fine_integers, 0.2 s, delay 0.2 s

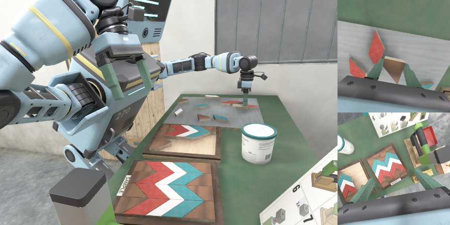R 399 -332 331, 33 -8 -94, -1 -100 8, 110. L 582 407 71, -1 0 -100, 8 -100 -1, 53. Base. Camera 670 -705 444, -42 83 -36, 90 42 -7
39920,-33163,33145,30188,65,5116,11000,58171,40701,7073,-31342,-1212,82,5347,0,0,0

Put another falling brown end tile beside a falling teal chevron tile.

39929,-33176,33093,30191,60,5109,11000,55814,31287,7029,-31400,-1577,37,5060,-19,-8,0
